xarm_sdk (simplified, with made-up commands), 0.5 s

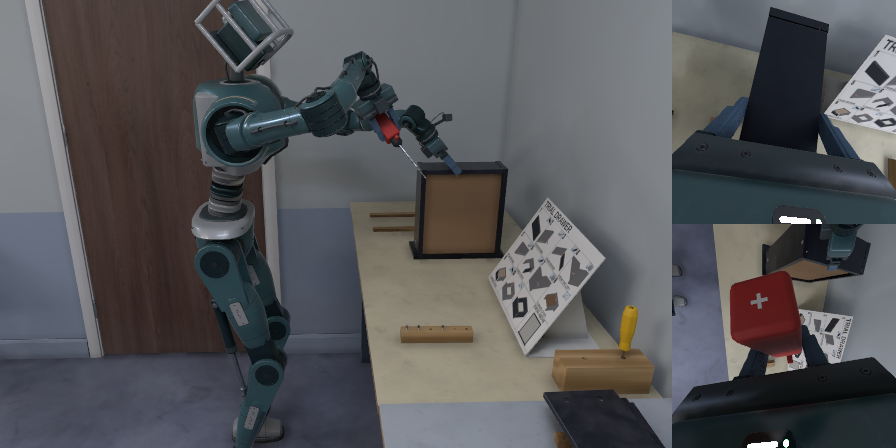R 455 -103 463, 44 20 -88, 83 29 48, 42. L 686 100 303, 66 -1 -75, -1 -100 0, 95. Base. Camera 283 -1734 829, 1 93 -36, 100 -2 -1
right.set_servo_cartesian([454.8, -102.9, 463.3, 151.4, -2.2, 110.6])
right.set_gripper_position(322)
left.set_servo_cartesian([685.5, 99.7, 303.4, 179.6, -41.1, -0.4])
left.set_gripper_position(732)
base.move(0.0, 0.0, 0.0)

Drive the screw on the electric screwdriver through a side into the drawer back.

right.set_servo_cartesian([439.5, -28.3, 442.1, 150.0, 11.1, 127.3])
right.set_gripper_position(247)
left.set_servo_cartesian([684.2, 99.7, 304.3, 179.7, -40.9, -0.6])
left.set_gripper_position(657)
base.move(0.0, -0.1, 0.0)
